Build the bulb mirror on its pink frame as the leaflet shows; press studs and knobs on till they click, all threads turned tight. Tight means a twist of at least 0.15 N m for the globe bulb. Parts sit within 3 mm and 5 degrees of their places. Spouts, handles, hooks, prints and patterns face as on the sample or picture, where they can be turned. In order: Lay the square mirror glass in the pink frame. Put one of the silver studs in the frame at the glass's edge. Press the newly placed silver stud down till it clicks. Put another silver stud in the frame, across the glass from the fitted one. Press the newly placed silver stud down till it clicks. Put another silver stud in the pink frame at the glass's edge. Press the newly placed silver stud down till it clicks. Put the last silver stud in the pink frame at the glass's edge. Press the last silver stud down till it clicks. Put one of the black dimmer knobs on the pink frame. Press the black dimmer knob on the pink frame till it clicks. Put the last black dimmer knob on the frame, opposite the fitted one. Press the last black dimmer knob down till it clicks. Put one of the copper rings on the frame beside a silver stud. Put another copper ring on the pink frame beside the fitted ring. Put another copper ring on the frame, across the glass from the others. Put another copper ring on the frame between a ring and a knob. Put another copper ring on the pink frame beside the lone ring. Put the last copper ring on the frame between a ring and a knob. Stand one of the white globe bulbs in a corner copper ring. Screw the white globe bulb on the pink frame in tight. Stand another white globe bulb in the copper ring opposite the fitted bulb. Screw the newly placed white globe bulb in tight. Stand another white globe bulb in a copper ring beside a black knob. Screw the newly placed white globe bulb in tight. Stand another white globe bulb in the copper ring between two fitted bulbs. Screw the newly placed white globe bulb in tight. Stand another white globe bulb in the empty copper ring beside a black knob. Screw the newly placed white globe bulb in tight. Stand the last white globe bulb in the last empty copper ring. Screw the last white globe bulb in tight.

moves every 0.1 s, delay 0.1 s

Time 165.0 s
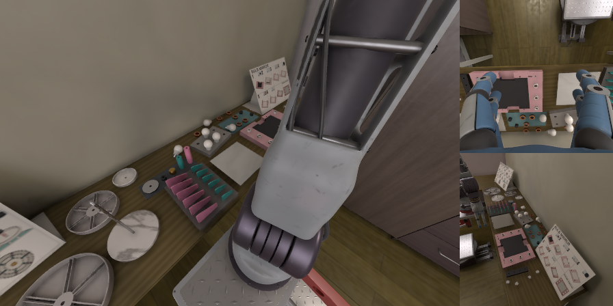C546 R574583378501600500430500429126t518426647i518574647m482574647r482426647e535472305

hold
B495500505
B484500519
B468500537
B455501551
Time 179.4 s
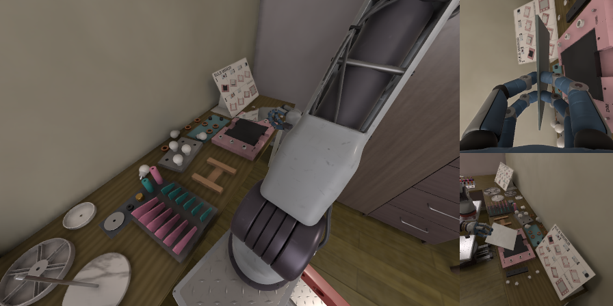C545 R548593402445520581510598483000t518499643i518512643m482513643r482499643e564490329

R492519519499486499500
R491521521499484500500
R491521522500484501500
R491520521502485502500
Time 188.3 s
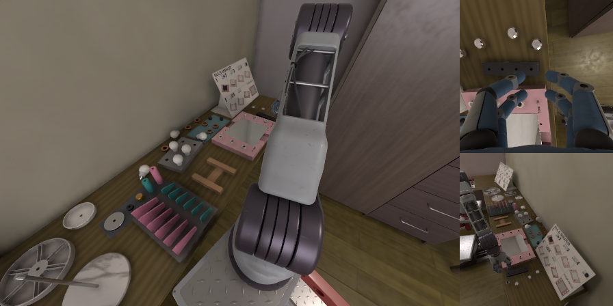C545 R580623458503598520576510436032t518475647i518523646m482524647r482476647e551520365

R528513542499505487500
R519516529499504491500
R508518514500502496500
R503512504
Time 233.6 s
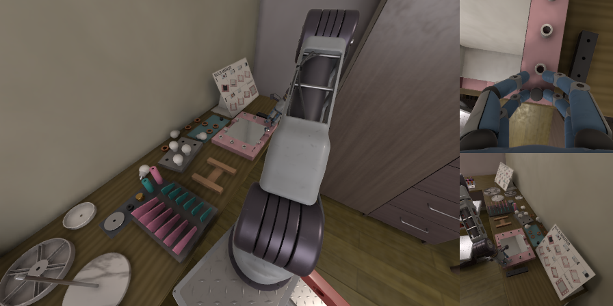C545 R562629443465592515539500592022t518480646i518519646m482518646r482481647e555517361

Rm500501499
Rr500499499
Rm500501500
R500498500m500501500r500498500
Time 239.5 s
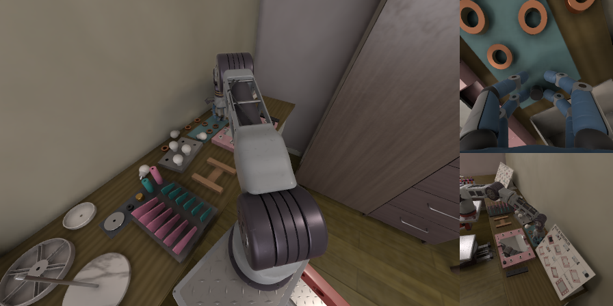C545 R484637462493600497454500589022t518481646i518520646m482519647r482481647e503540377

Rt500517493i500475489m500474488r500526488
Rt500515493i500478490m500474488r500526488
Rt500492504i500510505m500500501r500499501
R500499500m500501501
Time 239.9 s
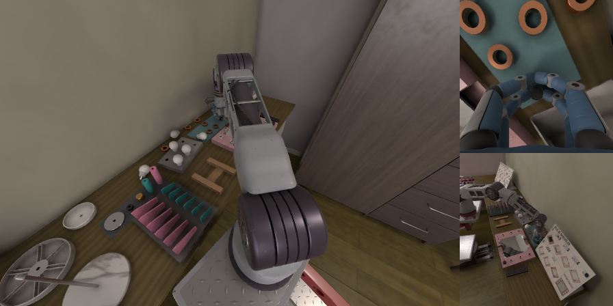C545 R484637462494600497454500589000t518492642i518504640m482517646r482483646e503540377

R501490499t500491504m500501501
R502480496500498500500
R510473482500493500500
R518472466500488500500m500499500r500502499
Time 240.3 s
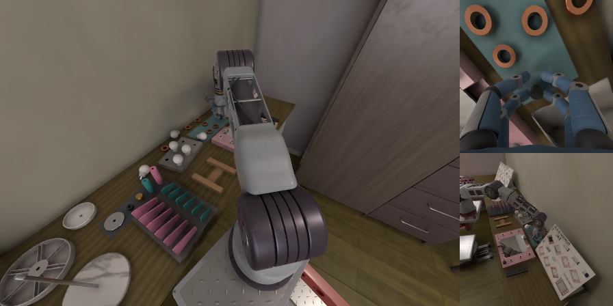C545 R485631460494600497452500588018t518483647i518517646m482519647r482481647e504532374

R525474454500484500500
R527481448500481499500m500498499
R529489445500479499500
R531496443500479499500m500497499r500502500
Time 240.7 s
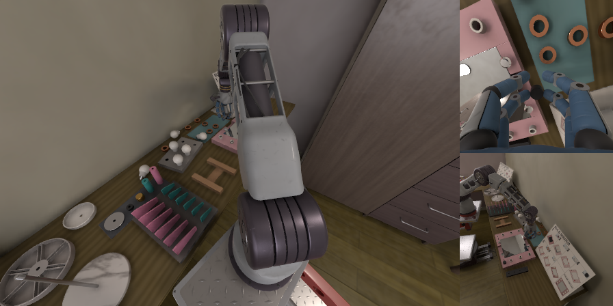C545 R495621440495600496431499573018t518483647i518517647m482519647r482482647e510507360

R531500443499479499500
R531500443499479500500r500503499
R531501443499479500500
R532500443499479499500m500497499
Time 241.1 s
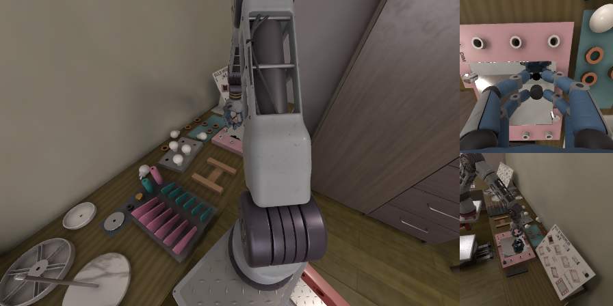C545 R509621415497600495412499547018t518483647i518517647m482518647r482482647e517492347

R531502444499479499500r500503499
R531503445498480500500
R529503450498481500500
R525503457499483500500m500496499
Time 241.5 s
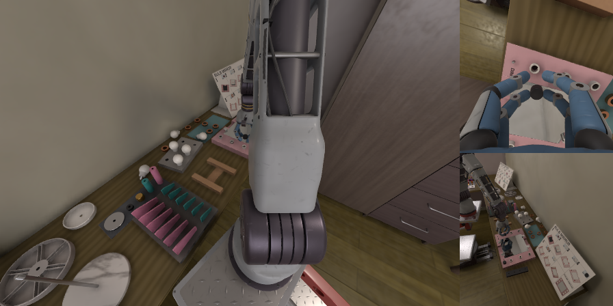C545 R524622388499600493401500515018t518483647i518517647m482518647r482482647e523483336

R516508473499489500500
R507513488r500504499
R501510497499499499500
hold
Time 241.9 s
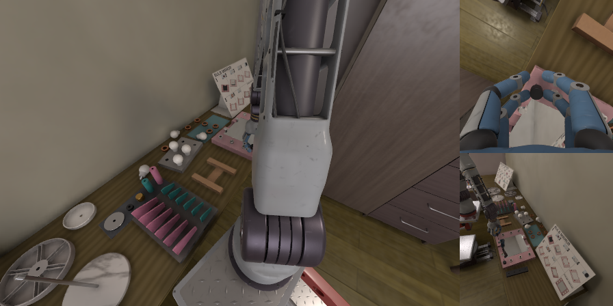C545 R529625380500600492400500504018t518483647i518517647m482518647r482482647e525482335

Rm500496499
R500500500
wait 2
R500504501m500495499
R500507502
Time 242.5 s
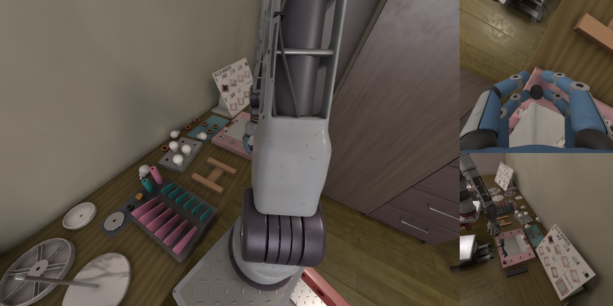C545 R529626381500600492400501504018t518483647i518517647m482518647r482482647e525483335

R500509501r500505499
R500508500
Rm500495498
R500502500
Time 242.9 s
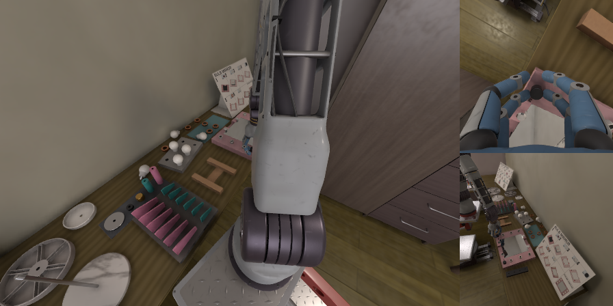C545 R529629381500600492400500504018t518483647i518517647m482518647r482482647e525485338

Rr500505498
hold
hold
hold
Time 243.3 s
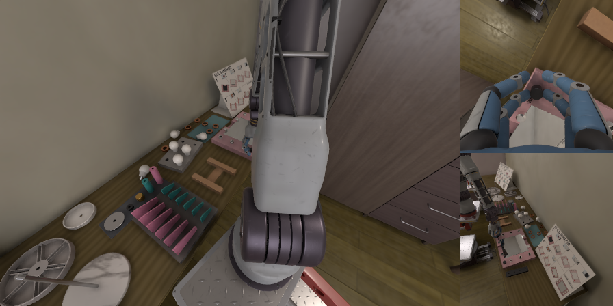C545 R529629381500600492400500504018t518483647i518517647m482518647r482482647e525485338

Rt500498500i500502500m500496498r500503498
Rt500495500i500506500m500500498r500499499
Rm500501499r500498499
Ri500504500m500502499r500498499
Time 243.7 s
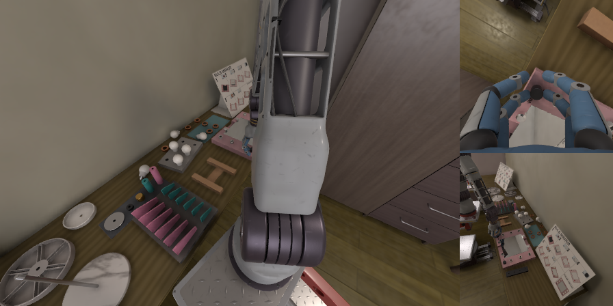C545 R529629381500600492400500504024t518480647i518520647m482519646r482481646e525485338

Rm500502500r500498500
Rm500502500r500497501
Rm500502501
Rm500502501
R500498500
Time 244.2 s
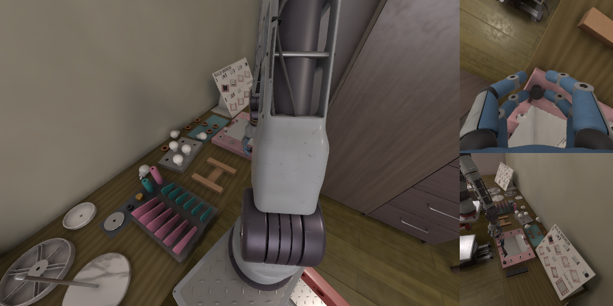C545 R529629381500600492400500504029t518478647i518523647m482521646r482478646e525485338

R499493500
R497488500
R493488500
R489491499
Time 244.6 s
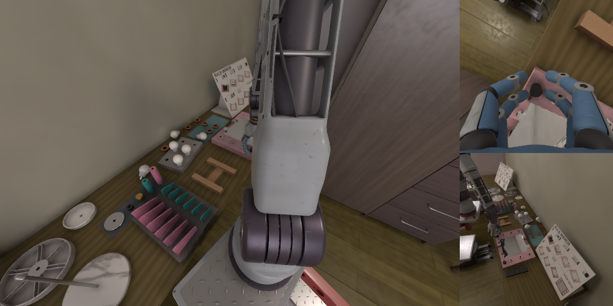C545 R528626381500600492400501504029t518478647i518523647m482522646r482478646e524482335

R488496499
R490500499
R494504500
R498508500
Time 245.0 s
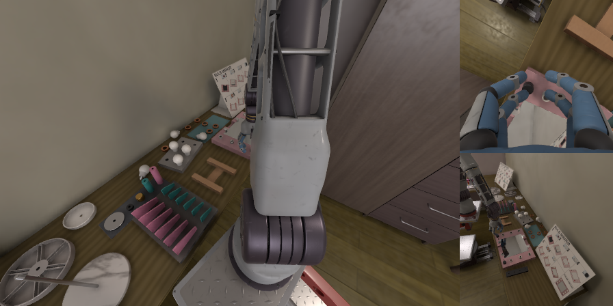C545 R523624381500600492400501504029t518478647i518523647m482522646r482478646e522482334

R500509500
R501509500
R501511500
R500512499r500497502
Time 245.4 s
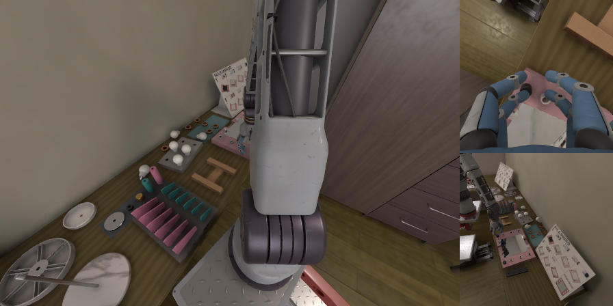C545 R523627381501600492400501505029t518478647i518523647m482522646r482480644e522483336

R499511499r500496504
R499510500r500495506
Rr500494507
R499510500
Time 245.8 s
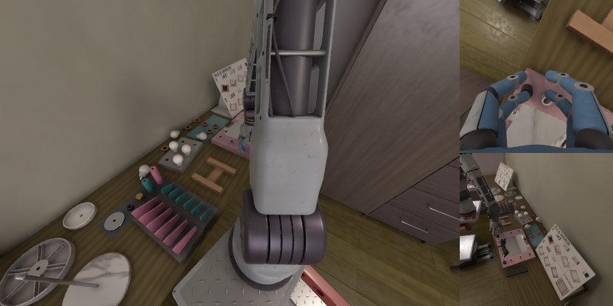C545 R523628381502600493400502505029t518478647i518523647m482522646r482481642e522483336

Rr500492508
R499512500
R499514500r500491508
R499515500r500490508
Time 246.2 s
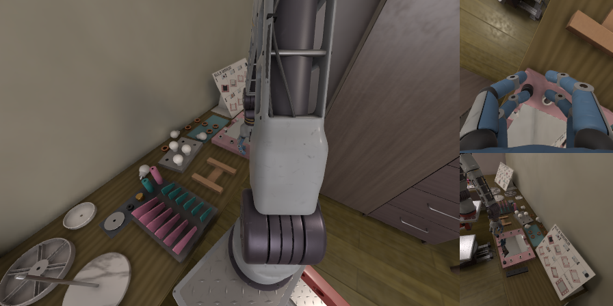C545 R524628381502600494400502505029t518478647i518523647m482522646r482481643e522483336

Rr500489508
Rr500487509
hold
R498512501t500498500i500502500m500502500r500485508
R497501501497499503500t500494500i500505500m500506500r500480508
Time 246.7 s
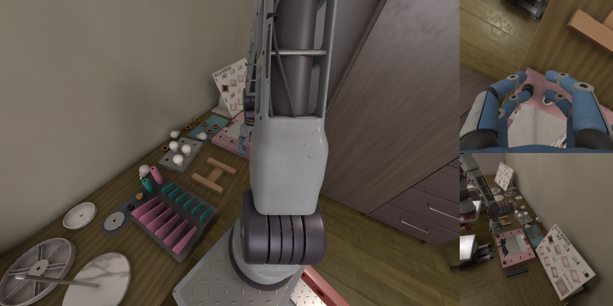C545 R524627381502600495400503505029t518478647i518523647m482522646r482481644e521483336

R494490504497500503500t500492500i500508500m500509500r500475506
R479489519495505504500m500507500r500475503
R461492535493510505500r500494498
R451499543492513505500r500507496
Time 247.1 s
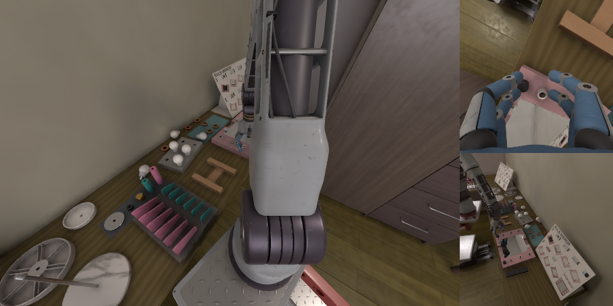C545 R517623386498599490401500511044t518470647i518530647m482530646r482458651e518485338

R450502544492514504500r500511496
R450505545491514504500r500508497
R450505545491514504500
R450505545492514503500
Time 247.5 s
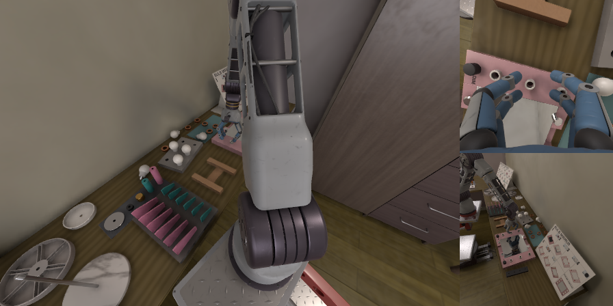C545 R492625408489597477406497534045t518469647i518531647m482531646r482468647e509499354

R451504545492514503500
R455504542492513502500
R461506536493511502500
R474510524496507502500
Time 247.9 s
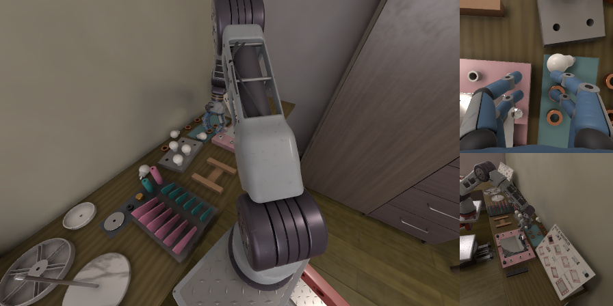C545 R472627425482593468414501552045t518469647i518531647m482531646r482469646e501518366

R489513511499503501500
R497509504
hold
hold
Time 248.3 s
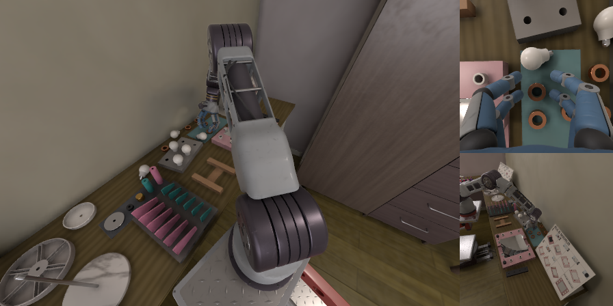C545 R469631428480592468416501554045t518469647i518531647m482531646r482469646e500524369

hold
hold
R500506500
R501511500499500500500
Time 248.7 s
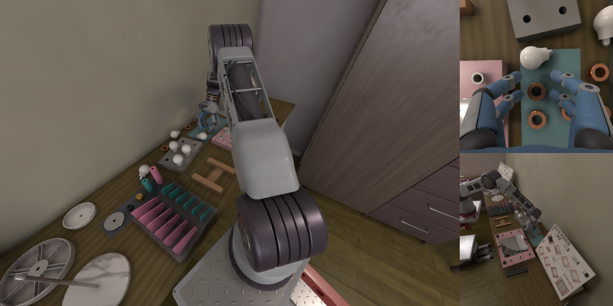C545 R469631428480593468416500554045t518469647i518531647m482531646r482469646e500524369

R501513500
R500512500
R500507500
R500502500
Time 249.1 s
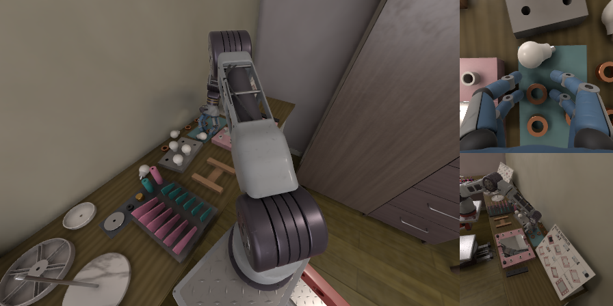C545 R469636428480592467416501554045t518469647i518531647m482531646r482469646e500527371

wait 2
Rt500504500i500496500m500497500r500503500
Rt500505500i500495500m500496500r500505500
R500501500t500505500i500495500
Rt500503500i500496500m500495500
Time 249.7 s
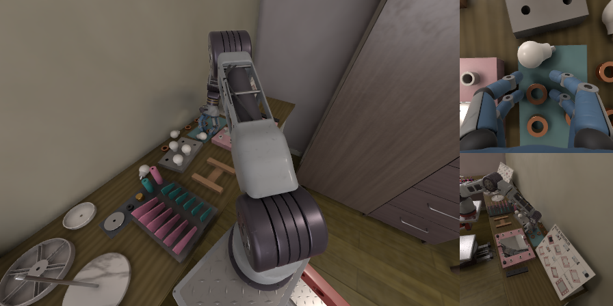C545 R469636428480592467416501554038t518473647i518527647m482529646r482469646e500527371

Rm500496500r500505500
Rr500505500
Rt500502499i500497499r500503499
Rt500506498i500491498m500492498r500509498
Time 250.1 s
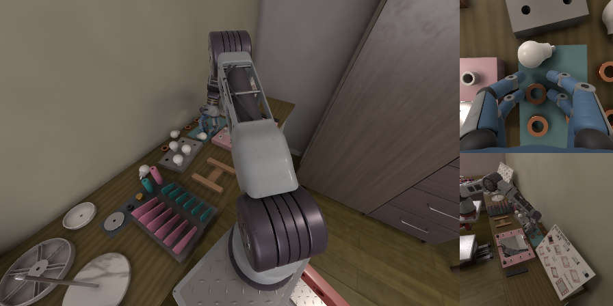C545 R469636428480592467416501554033t518475647i518524647m482525646r482471647e500527371

Rt500500501i500501500m500499500r500505500
Rt500498501i500502501
Ri500505501r500504501
R500495499
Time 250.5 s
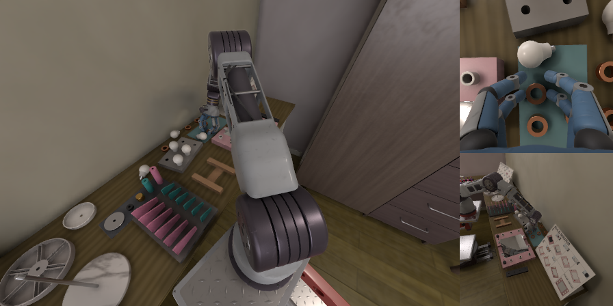C545 R469636428480592467416501554031t518476647i518523646m482525646r482474647e500527371

R501485498r500504500
R510476488m500498500r500504499
R525475472m500497500r500504499
R534477461r500504499
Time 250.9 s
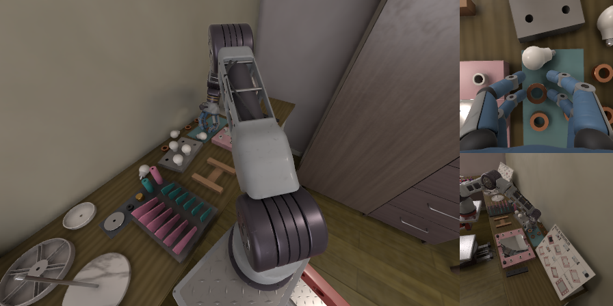C545 R472629424480592467416501554033t518475647i518525647m482527647r482475647e503516365

R536480458m500496500
R528489466m500495499r500504499
R516502481
R506509493m500495499
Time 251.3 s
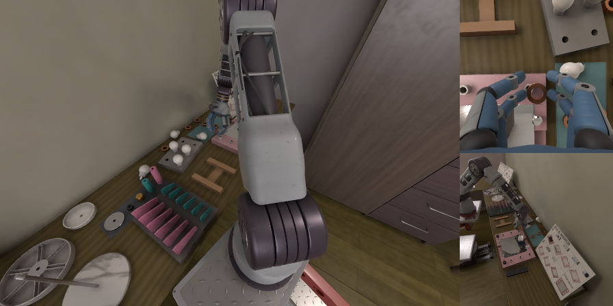C545 R486622409479592467416500554033t518475647i518525647m482526647r482475647e509503357

R502505498m500495499
Rm500494499
R500500500m500494498r500505498
hold
Rm500494498
